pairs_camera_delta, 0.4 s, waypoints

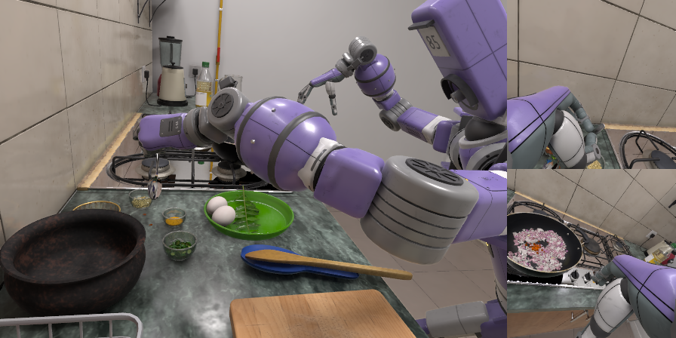R 212 -200 1076, -10 93 35, -93 -22 31, 96, tips 15 -12 123, 21 106 124, 4 106 125, -13 107 122. L -196 -47 654, -35 32 88, 93 10 34, 0, tips 18 -37 107, 19 -54 108, 7 -45 63, -10 -43 56. Camera 1252, 10 -93 -35

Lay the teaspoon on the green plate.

R: position x=+0 y=+0 z=+0 | L: position x=+105 y=+38 z=+51 rotation rx=-25.5 ry=+6.7 rz=-1.8 thumb thumb_x=+0 thumb_y=-9 thumb_z=-6 index index_x=+1 index_y=+6 index_z=-3 middle middle_x=+0 middle_y=+0 middle_z=+0 ring ring_x=+0 ring_y=+0 ring_z=+0
